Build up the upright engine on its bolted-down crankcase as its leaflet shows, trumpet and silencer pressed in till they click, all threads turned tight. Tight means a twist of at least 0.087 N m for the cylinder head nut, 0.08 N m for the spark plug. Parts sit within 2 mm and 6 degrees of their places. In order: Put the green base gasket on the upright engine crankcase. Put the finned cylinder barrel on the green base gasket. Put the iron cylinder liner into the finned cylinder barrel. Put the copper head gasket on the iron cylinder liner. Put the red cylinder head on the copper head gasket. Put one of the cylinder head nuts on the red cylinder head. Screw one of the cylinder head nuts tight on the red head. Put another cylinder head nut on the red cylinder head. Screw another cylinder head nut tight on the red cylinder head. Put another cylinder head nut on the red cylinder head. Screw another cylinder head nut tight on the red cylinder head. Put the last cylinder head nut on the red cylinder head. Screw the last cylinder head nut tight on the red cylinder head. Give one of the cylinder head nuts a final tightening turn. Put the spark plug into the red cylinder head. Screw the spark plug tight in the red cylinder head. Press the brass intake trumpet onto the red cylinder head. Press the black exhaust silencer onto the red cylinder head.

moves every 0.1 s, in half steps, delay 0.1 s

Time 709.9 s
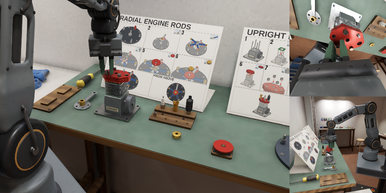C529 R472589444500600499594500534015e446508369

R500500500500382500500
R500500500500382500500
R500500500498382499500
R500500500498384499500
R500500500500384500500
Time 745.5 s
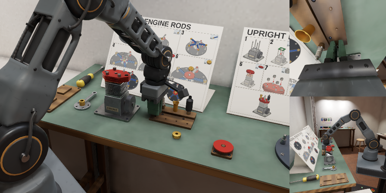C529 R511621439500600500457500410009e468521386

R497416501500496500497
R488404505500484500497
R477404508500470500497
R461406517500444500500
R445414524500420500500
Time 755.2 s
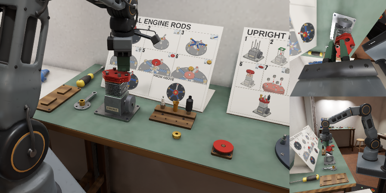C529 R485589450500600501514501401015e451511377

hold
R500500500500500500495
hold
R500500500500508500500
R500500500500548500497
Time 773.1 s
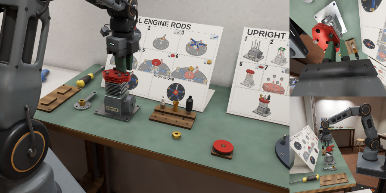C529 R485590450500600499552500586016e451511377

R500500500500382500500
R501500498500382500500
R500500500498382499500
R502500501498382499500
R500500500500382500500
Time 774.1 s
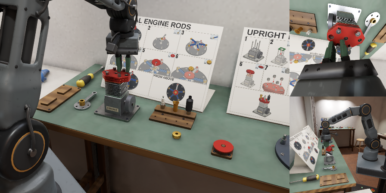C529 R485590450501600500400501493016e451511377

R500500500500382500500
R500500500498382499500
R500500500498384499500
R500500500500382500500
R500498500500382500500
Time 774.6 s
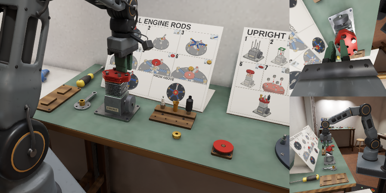C529 R485590450500600500460500408016e451511377

R501498498500382500500
R500500500498408499493
R500500500500456500500
hold
R501500498500500500500
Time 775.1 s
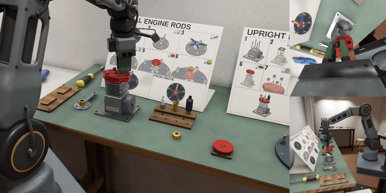C529 R485589450500600500533501406016e451511377

hold
R500500500500500500496
hold
hold
R500500500500524500500
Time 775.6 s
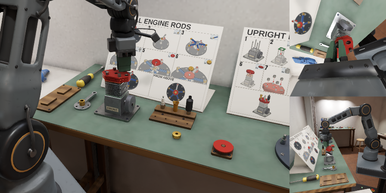C529 R485589450500600500533501406009e451511377

R500500500500566500500
R500500500500594500500
R500500500500604500500
R500500500500606500500
R500500500500604500500
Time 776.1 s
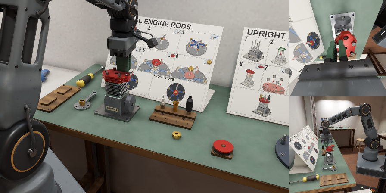C529 R485589450500600500455500411009e451511377

R501500498502606501500
R501500498502606501500
R501500498500606500500
R501500498500604500500
R501500498500606500500
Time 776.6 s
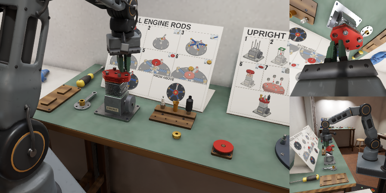C529 R485589450500600500401500488009e451511377

R501500498500606500500
R501500498500606500500
R501500498500604500500
R501500498500604500500
R501500498500606500500
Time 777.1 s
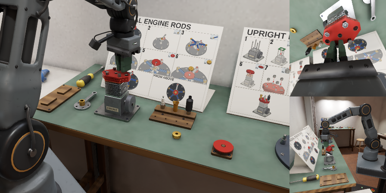C529 R485590450500600500427500569009e451511377

R500500500500584500500
R500500500500540500500
hold
R501500498500502500500
hold
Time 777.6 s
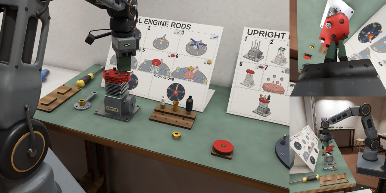C529 R485590450500600500467500594009e451511377

hold
R501500498500548500500
R501500498500594500500
R501500498500604500500
R501500498500594500500
R500500500500582500500
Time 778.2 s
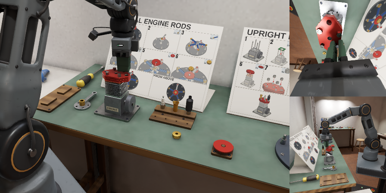C529 R485590450500600499526501597009e451511378

R500500500500572500500
R500500500500566500500
R500500500500556500500
R500500500500536500500
hold
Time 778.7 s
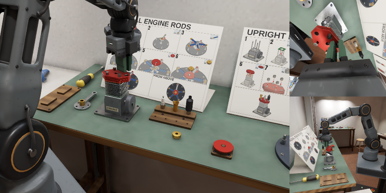C529 R485590450500600499573501568009e452512378

hold
hold
R500500500500544500500
R500500500500584500500
R500500500500596500500
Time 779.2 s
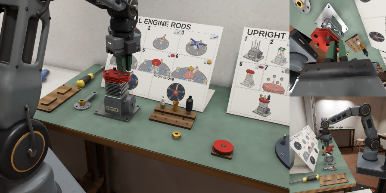C529 R485590450500600499588500547010e451511378

R501500498500586500500
R500500500500552500500
R500500500
R500500500500502500500
hold
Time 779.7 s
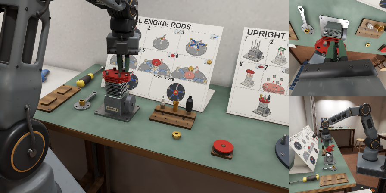C529 R485590450500600499600500499010e451511378

R500500500500500500510
R500500500500500500507
hold
hold
hold
hold
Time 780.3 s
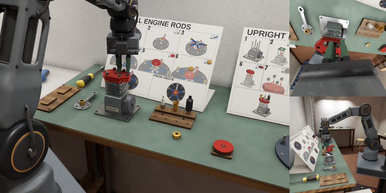C529 R485590450500600499600500499017e451511378

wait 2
R500484500500498500500
R499468497500490500500
R498462492500460500500
R498468487500428500500
R497482485500408500500
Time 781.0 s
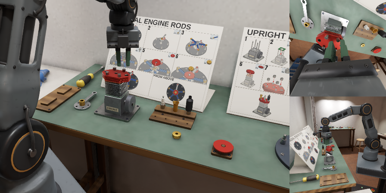C529 R485583449500600499596500527017e450510375

R495494484500398500500
R495500481500392500500
R495500481500390500500
R496500482500390500500
R495500484500392500500
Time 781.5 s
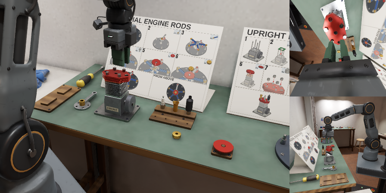C529 R484582444500600500530500595017e448508370

R494502483500392500500
R494506483500396500500
R496520486500424500500
R499534493500456500500
R499536497499480502500
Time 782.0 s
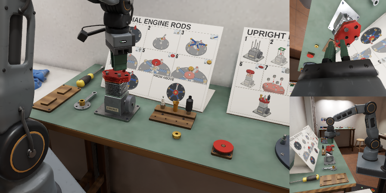C529 R482585440500600501457499590017e447508367

R500526500499492502493
R500512500
hold
hold
R500500500500502500496
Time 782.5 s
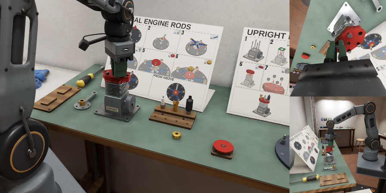C529 R482590440499600501452499588010e448508369

hold
hold
hold
R500500500500546500500
R500500500500592500500
R500500500500602500500
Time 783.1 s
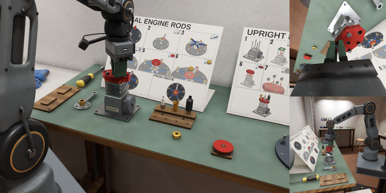C529 R482590440499600501474499597009e448508369

R500500500501592498500
R500500500500582500500
R500500500500572500500
R500500500500564500500
R500500500500556500500
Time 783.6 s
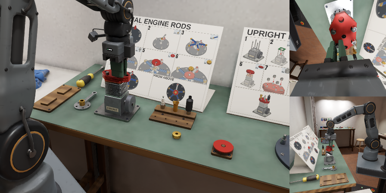C529 R482590440500600500544500590009e448508369

R500500500500534500500
hold
hold
R500500500501542498500
R500500500501584498500
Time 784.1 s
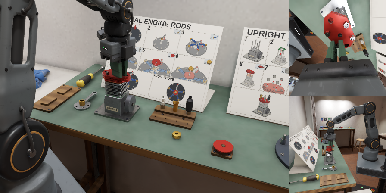C529 R482590440500600500566500575009e448508369

R500500500502594501500
R500500500502584501500
R500500500500552500500
hold
R500500500500504500500
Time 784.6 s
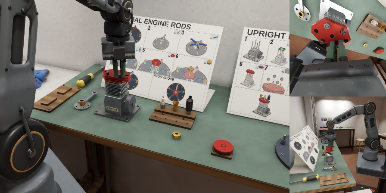C529 R482590440500600500599500517009e448508369

hold
R500500500501502498510
R500500500501502498506
hold
hold
R500500500500492500500
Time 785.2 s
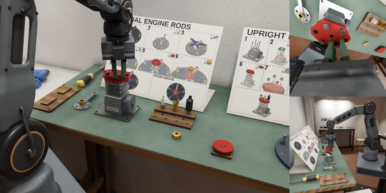C529 R482590440501600500599499515020e448508369

R500500500500452500500
R500500500500408500500
R500500500500388500500
R500500500498382499500
R500500500498382499500
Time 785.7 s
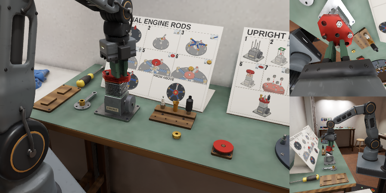C529 R482590440501600501568499573015e448508369

R500500500499382502500
R501500498499382502500
R500500500500382500500
R500500500500382500500
R500500500498382499500
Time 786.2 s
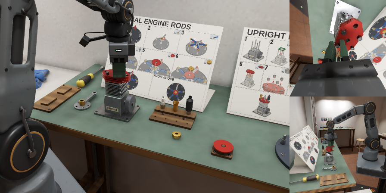C529 R482590440499600501477499597015e448508369

R500500500498382499500
R500498500500382500500
R500498500500384500500
R500500500500384500500
R500500500498382499500
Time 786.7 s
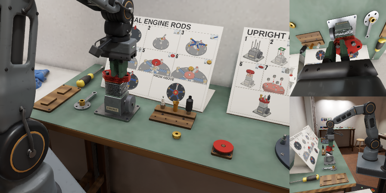C529 R482590440499600500401499514015e448508369

R500500500498382499500
R500500500500382500500
R500500500500382500500
R501500498500384500500
R500500500498384499500
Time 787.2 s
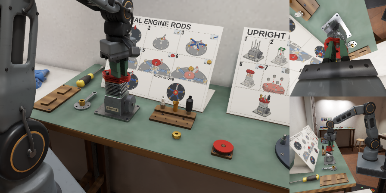C529 R482590440500600499442500418015e448508369

R502500501498384499500
R500500500500382500500
R501500498500382500500
R501500498500392500494
R500500500500432500500
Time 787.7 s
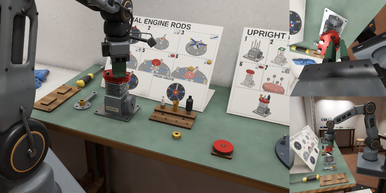C529 R482590440501600500545499411015e448508369

R500500500500474500494
hold
hold
R500500500500500500496
hold
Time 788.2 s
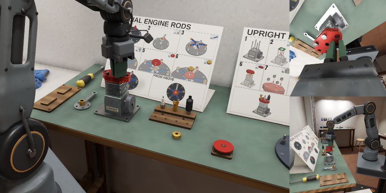C529 R482590440501600500563500422010e448508369

R500500500500500500497
R500500500498502499497
R500500500498502499497
hold
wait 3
R500500500500542500500
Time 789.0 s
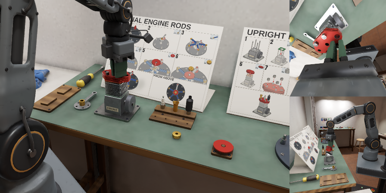C529 R482590440501600499562499422009e448508369

R500500500502584501500
R500500500502596501500
R500500500500586500500
R500500500498552499500
hold
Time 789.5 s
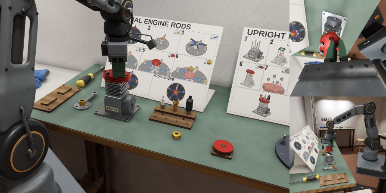C529 R482590440500600499498499400010e448508369

R500500500500502500500
hold
R500500500500500500510
R500500500500500500507
hold
hold
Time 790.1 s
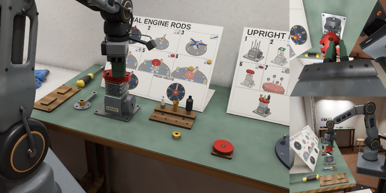C529 R482590440500600499497499400020e448508369

hold
hold
hold
hold
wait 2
R503482499
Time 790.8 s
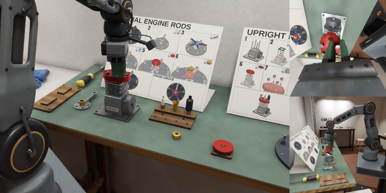C529 R482590440500600499497499400017e448508369

R507466499500498500509
R525464505500496500500
R550478509500492500500
R583506516500488500500
R606530520500484500500
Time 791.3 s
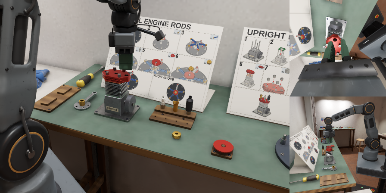C529 R493584442500600500503500400026e452510372

R615546523500482500500
R612554521500484500500
R585566515500488500500
R551574510501492498500
R522566505
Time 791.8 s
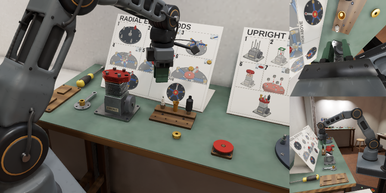C529 R516598446499600499515499401026e465518383

R506548501
R500526500
hold
R498502499
hold
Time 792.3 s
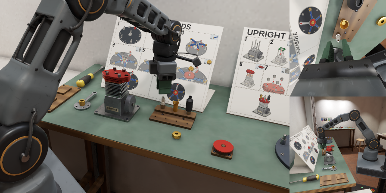C529 R518606447500600500516500401026e469521387

R500502500
R501514498502500501500
R501530498
R501546498
R500554500
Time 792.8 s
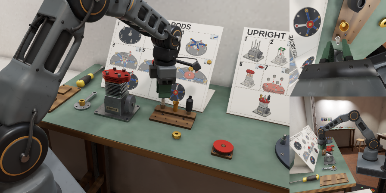C529 R518612447500600500516500401026e470523388

R500546500
R500532500
R500514500
hold
R500500500
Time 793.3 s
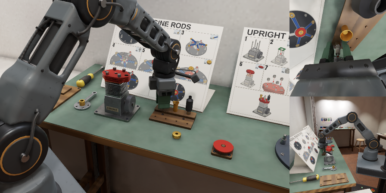C529 R518620446500600500516500401026e472525390

R500500500500500500495
hold
hold
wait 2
R500500500500500500495
hold
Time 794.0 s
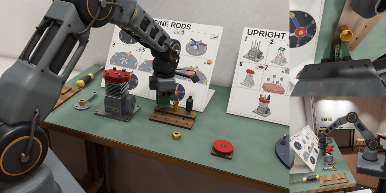C529 R518620446500600500516500401016e472525390

R500500500500500500495
hold
R500500500500500500495
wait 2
R500482500
R500462500
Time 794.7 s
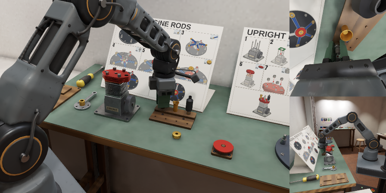C529 R518620446500600500516500401015e472525390

R498432499
R496408500500498500500
R483396497500490500500
R467396498499482502500
R443404500499468502500
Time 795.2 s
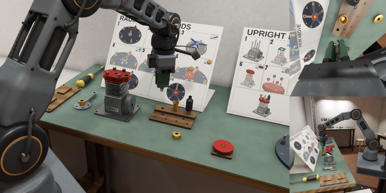C529 R515598446500600501521501402015e466519384

R419414501500456500500
R399426501500446500500
R393440500500440500500
R394454501499442502500
R406468500499448502500
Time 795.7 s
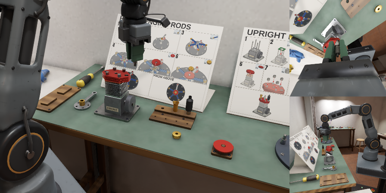C529 R489576447500600501566500425015e450509372

R436504501499464502500
R465536501499480502500
R487550502
R497542501
R501524498
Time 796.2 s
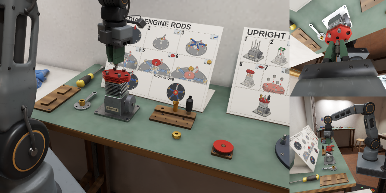C529 R479583447499600500578501438015e448509371

hold
hold
hold
R499500502
hold
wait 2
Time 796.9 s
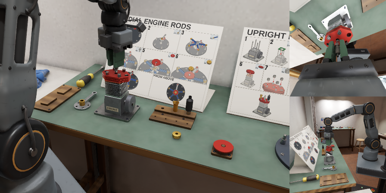C529 R479584447499600500578501438015e448509372

R499500497
hold
hold
R500498500
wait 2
R500504500
R500508500
